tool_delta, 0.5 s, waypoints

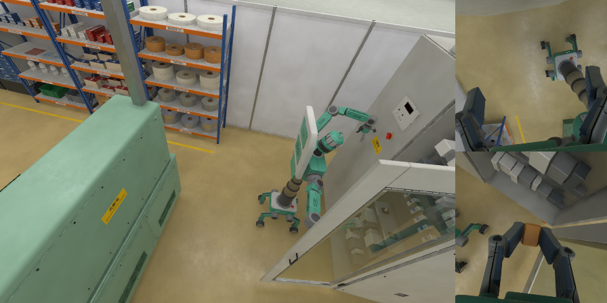R 1166 1556 617, 52 85 9, 16 1 -99, 21. L 1402 1272 1440, 0 100 0, -16 0 -99, 116. Base. Camera 1713, 6 74 67, 100 -8 0

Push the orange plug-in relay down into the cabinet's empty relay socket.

R500500500499500501479 L500500500500500500500 B521498514
